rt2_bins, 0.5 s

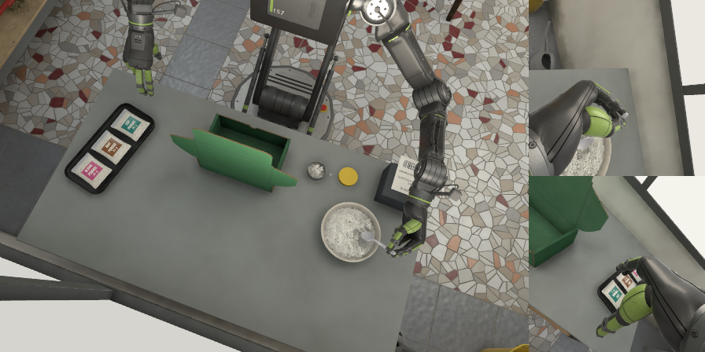R 420 -307 194, 1 1 -100, 99 17 1, 96, tips 15 -12 123, 24 105 124, 6 106 125, -10 40 66, -21 39 60. L 653 461 152, 83 -55 -7, -43 -71 56, 0, tips 15 -39 125, 25 -54 126, 7 -52 126, -10 -43 56, -22 -42 51. Base. Camera 893 154 1134, -30 -7 -95, -34 94 4

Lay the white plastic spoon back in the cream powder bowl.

0 128 128 128 128 128 128 0 128 128 128 128 128 128 128 128 128 128 128 128 128 128 128 132 132 85 74 172 121 255 128 128 128 128 128 128 128 128 128 128 128 128 128 128 128 128 128 128
